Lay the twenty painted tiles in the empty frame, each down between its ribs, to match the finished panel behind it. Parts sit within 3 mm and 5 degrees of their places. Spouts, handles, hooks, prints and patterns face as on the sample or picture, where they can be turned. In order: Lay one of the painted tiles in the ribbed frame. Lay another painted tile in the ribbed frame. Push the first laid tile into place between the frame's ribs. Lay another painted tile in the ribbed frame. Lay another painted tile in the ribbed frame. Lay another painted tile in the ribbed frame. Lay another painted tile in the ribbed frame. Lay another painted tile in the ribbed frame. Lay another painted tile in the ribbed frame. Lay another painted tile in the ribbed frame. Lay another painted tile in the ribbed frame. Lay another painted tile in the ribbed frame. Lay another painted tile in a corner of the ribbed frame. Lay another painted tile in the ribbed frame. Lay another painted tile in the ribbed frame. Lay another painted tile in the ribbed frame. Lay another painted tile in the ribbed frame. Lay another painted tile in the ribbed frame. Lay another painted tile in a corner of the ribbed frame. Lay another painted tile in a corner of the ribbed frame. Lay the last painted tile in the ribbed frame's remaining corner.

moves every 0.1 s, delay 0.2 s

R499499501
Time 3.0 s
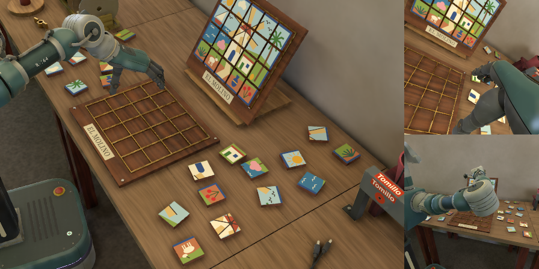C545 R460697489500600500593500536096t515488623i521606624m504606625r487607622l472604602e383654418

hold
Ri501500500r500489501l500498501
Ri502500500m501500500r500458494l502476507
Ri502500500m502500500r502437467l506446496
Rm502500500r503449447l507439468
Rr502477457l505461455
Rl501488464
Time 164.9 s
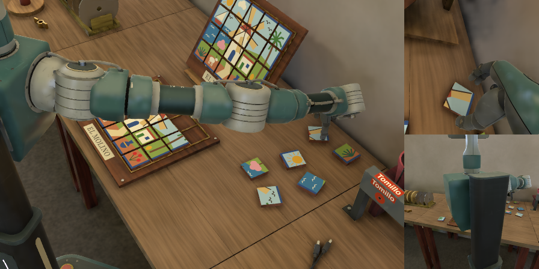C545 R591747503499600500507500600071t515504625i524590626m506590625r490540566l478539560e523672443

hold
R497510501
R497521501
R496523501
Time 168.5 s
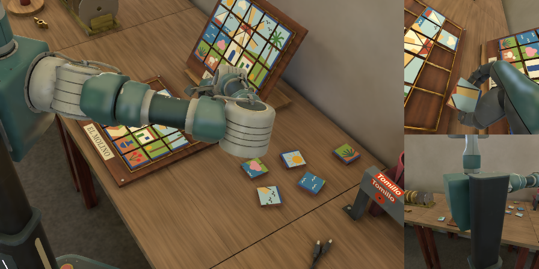C545 R501741519498600506463494593052t515512624i523580625m506580625r490542556l478542551e522666422

R459512514505489503500
R473511507504493503500
R487507502
hold
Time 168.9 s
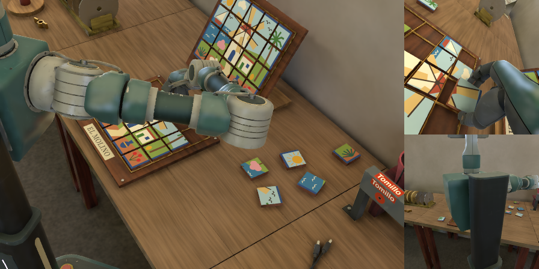C545 R483745528493599511449487585052t515512624i523580625m506580625r490542556l478542551e523672431

R499499499501500500500
hold
hold
R500501499500501500500
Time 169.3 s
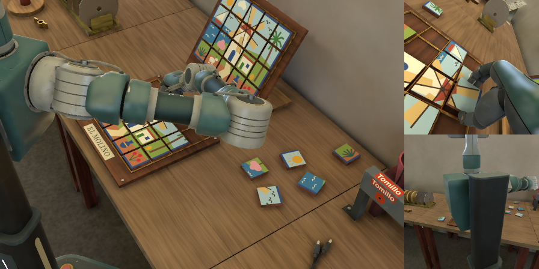C545 R481746529492599513448485584052t515512624i523580625m506580625r490542556l478542551e523672431

R501504499
R501506499
R500507499500501500500t500514499m500494499r500501500
R499506499
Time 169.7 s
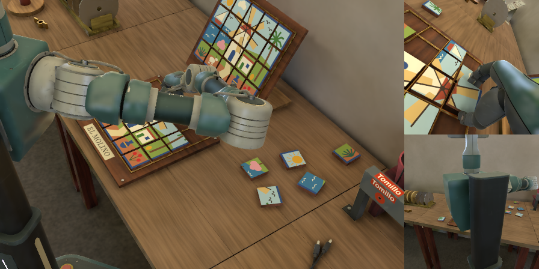C545 R482747529492599513448485584052t515512624i523580625m506580625r490542556l478542551e523673431

R498504499
hold
R498500499
hold
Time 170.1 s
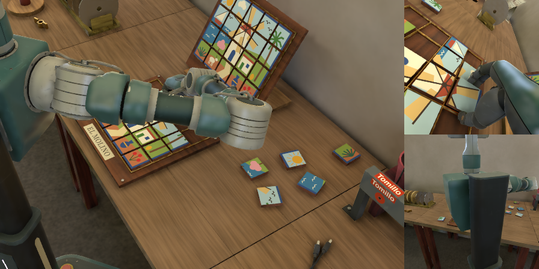C545 R482749528492599513449485585053t514512624i523580625m506580625r490543556l478542551e523673432

hold
R499500500500501499500t500507500i500497500m500497500
R500500501500502499500t500501500i500499500m500499500
Rt500499500i500501500m500501500
Rt500499500i500502500m500502500
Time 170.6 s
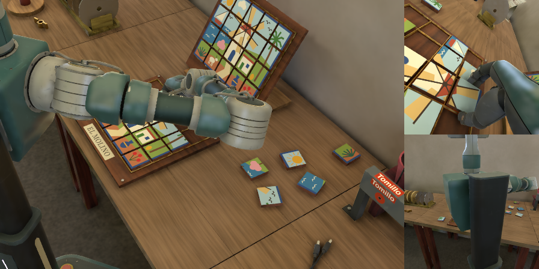C545 R482750529493599513450485585054t514511625i524580625m506580625r490543556l478542551e523673432

Rt500498500i500503500m500503500
Rt500498500i500503500m500503500
R498496499498500499500t500493500i500508500m500508500r500498503l501498502
R498492500496500498500t501494500r500499503l500499503
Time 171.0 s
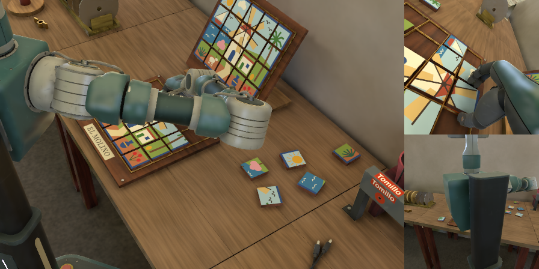C545 R482750529493599513450485586059t514509625i524583625m506583625r490543556l478542551e523673432

R497486500494500496500r500498506l501498506
R497483500492500495500t501499500r500500504l500500504
R498483500493500496500l500500502
R498487500494500497500r500500502l500500502
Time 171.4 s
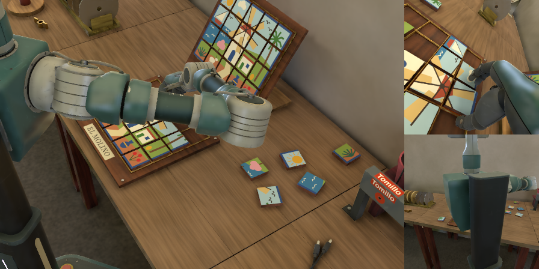C545 R482745529497600505450494586071t515503625i524590625m506590625r490541562l478540556e523672433

Rr500500502
R499497500r500500502
Rr500500502l501500501
Rl501500501
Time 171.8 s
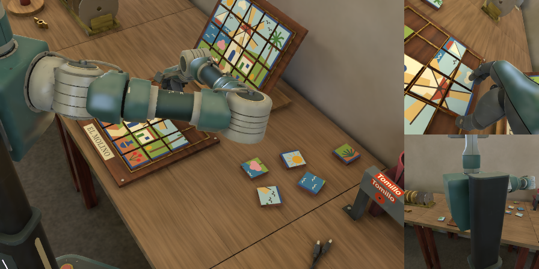C545 R482742529500600500450500587071t515503625i524590625m506590625r490541564l478540558e523672435

Rr500499501
Rr500499501l500499501
hold
R497500500
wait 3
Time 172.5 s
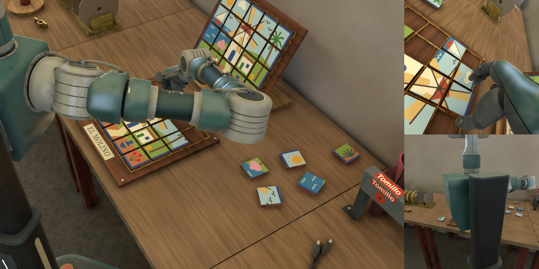C545 R482742529500600500450500587071t515504625i524590625m506590625r490540566l478539560e523672435

R499500499
hold
Re500494501
Re500491503
R498500500e499489504
R498501500e499490503
Re499487503
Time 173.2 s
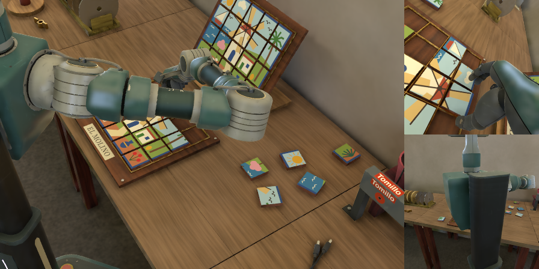C545 R482742529500600500450500587071t515504625i524590625m506590625r490540566l478539560e523669436

Re499487504
Re498487504
Re498487505
Re498487505
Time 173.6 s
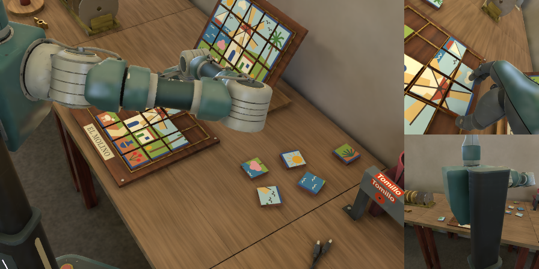C545 R482742529500600500450500587071t515504625i524590625m506590625r490540566l478539560e523664438

R498499500e498488505
Re498490504
Re498492503
hold
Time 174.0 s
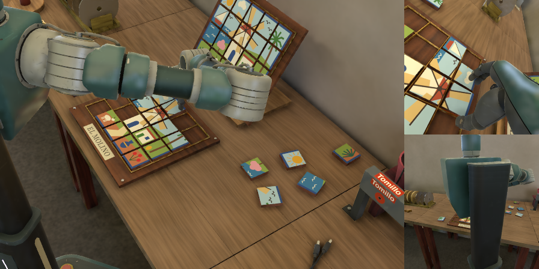C545 R482742529500600500450500587071t515504625i524590625m506590625r490540566l478539560e522659440

Re499496501
hold
hold
hold
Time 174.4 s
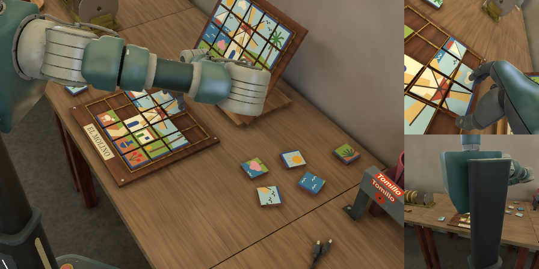C545 R482742529500600500450500586071t515504625i524590625m506590625r490540566l478539560e521658441

hold
R508497495500505500500
R518496489500512500500
R533497480500520499500
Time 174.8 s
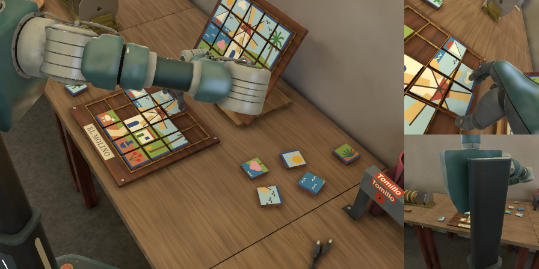C545 R482742528500600500451500587071t515504625i524590625m506590625r490540566l478539560e521657440

R542499473500527499500
R550499467500531500500
R550499463500533500500
R550499460500534500500
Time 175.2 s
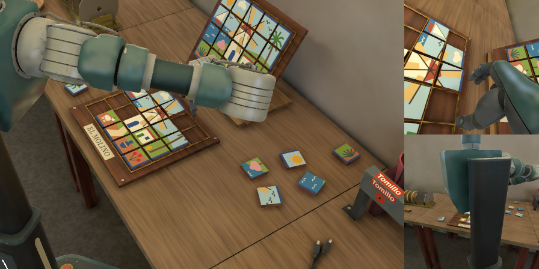C545 R499742519500600500483500599071t515504625i524590625m506590625r490540566l478539560e522651427

R547499458500534500500
R545499455500534500500
R542500453500534500500
R539500450500534499500
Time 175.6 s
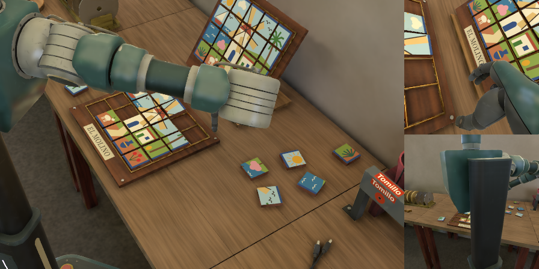C545 R518741502500600500529500596071t515504625i524590625m506590625r490540566l478539560e521641414

R536500448500534499500
R533499445501534500500e493480482
R530500444501534500500e493482484
R527499442500534500500
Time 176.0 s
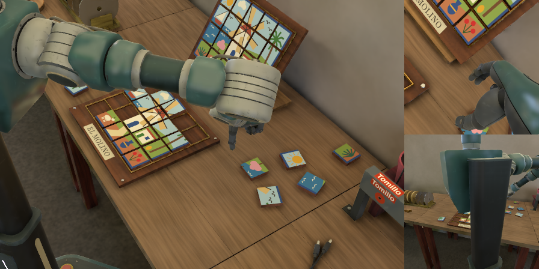C545 R533741481500600500568500573071t515504625i524590625m506590625r490540566l478539560e519632407

R524500441499534500500
R521503443500532500500
R517507447500529500500
R512511458500522500500
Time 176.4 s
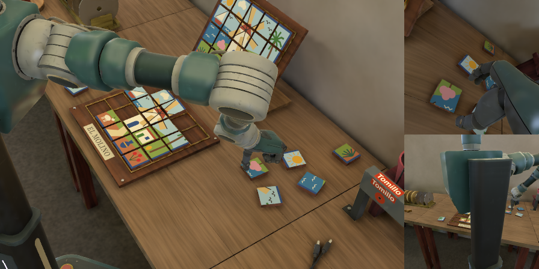C545 R543742458500600500594500535071t515504625i524590625m506590625r490540566l478539560e516625403

R506513472500515500500
R502510487499508500500
hold
hold
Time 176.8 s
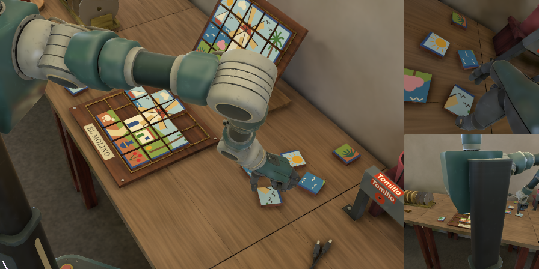C545 R547746445500600500599500512071t515504625i524590625m506590625r490540566l478539560e516626403

R498499500
hold
R499505500500499500500
R499517501500498500500
R498523502
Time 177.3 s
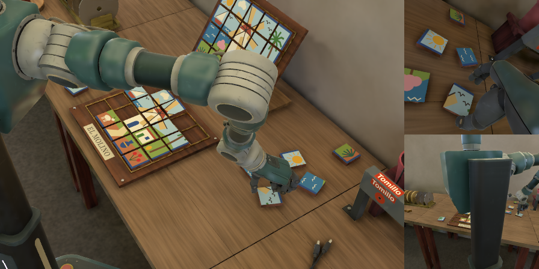C545 R547746445500600500599500511071t515504625i524590625m506590625r490540566l478539560e516626403

R498520502
R499511500
hold
R499500500
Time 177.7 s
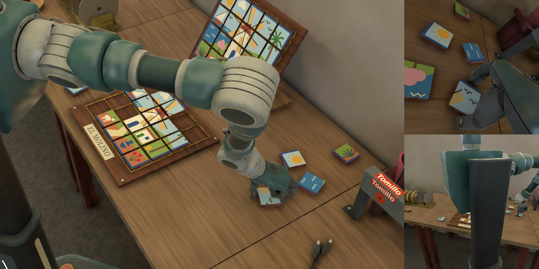C545 R546754445500600500599500513071t515504625i524590625m506590625r490540566l478539560e518632406

hold
hold
R499498500t500504500i500494500m500494500
R499496500t500510500i500488500m500489500
R499496500t500511500i500488500m500488500
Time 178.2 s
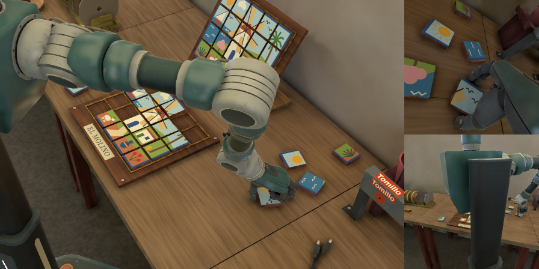C545 R546755445500600500599500513071t515504625i524590625m506590625r490540566l478539560e518632406

Rt500510500i500495500m500495500
Rt500499500i500499500m500500499
R499497500t500504500i500498500m500498500r500500499l501500499
R499489500t500509499i499495499m500495499r500500497l501500497
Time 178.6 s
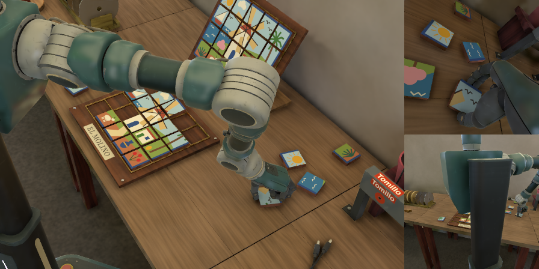C545 R546754445500600500599500513054t515511625i524580625m506581626r490540566l478539560e518632406

R498480501t501513498i499494499m500494499
R492473508500498500500t501512499r500500497l501500497
R484472517500496500500t501513499i500492500m500492499r500500497l501501497
R472477531500494500500
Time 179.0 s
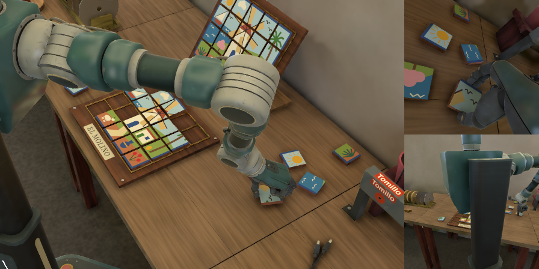C545 R546749446500600500599500513053t515512624i523580625m506580625r490540563l479539557e517627403

R463485542500493500500r500500497l500500498
R457493550500492500500t501514499r500501497l500500498
R456498552500491500500
R455500553500491500500
